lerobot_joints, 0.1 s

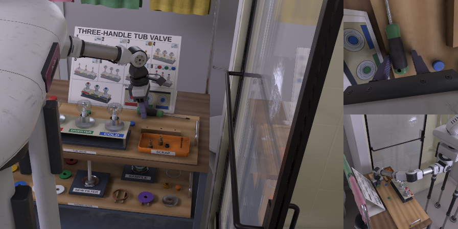R joints 2 96 109 71 72 65 31, 737 -404 868, -3 -17 -98, -99 17 0, 48. Torso joints 669. Base. Camera -644 -339 1700, 85 -10 -52, -8 -99 7
{"j1.pos": 2.3, "j2.pos": 96.4, "j3.pos": 109.0, "j4.pos": 71.3, "j5.pos": 71.8, "j6.pos": 65.5, "j7.pos": 31.0, "grip.pos": 44, "t1.pos": 669.2, "forward.pos": 0.0, "left.pos": 0.0, "turn_left.pos": 0.0}

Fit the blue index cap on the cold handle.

{"j1.pos": 2.4, "j2.pos": 96.4, "j3.pos": 109.0, "j4.pos": 71.2, "j5.pos": 71.8, "j6.pos": 65.6, "j7.pos": 31.0, "grip.pos": 44, "t1.pos": 669.2, "forward.pos": -0.1, "left.pos": 0.0, "turn_left.pos": 0.0}
